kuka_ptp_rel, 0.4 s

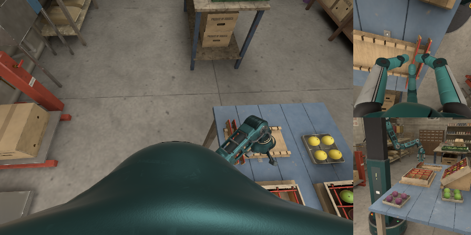R joints 49 15 91 -33 -83 -126, 311 -356 115, -1 0 -100, 26 96 -1, 17, tips 0 -17 153, 14 8 153, -14 8 152. Torso joints 842. Base. Camera 94 -1 868, 47 -1 -88, -1 -100 0

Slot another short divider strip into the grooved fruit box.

PTP_REL {A1 -6.55, A2 2.89, A3 -8.74, A4 3.34, A5 9.41, A6 -4.25}
GRIP(17.2)
